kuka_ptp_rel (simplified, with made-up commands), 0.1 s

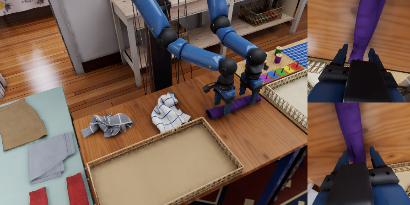R joints -24 33 59 -1 -90 -66, 575 7 42, 4 0 -100, 100 0 4, 66. L joints -7 24 73 0 -96 -83, 575 152 43, 4 0 -100, -100 0 -4, 66. Torso joints 705. Base. Camera 1200 -554 872, -67 24 -70, 40 91 -7

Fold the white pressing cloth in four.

R: PTP_REL {A1 -0.50, A2 -1.59, A3 4.34, A4 -0.75, A5 -1.43, A6 0.36}
L: PTP_REL {A1 -0.14, A2 -1.36, A3 3.78, A4 -0.25, A5 -0.93, A6 0.09}
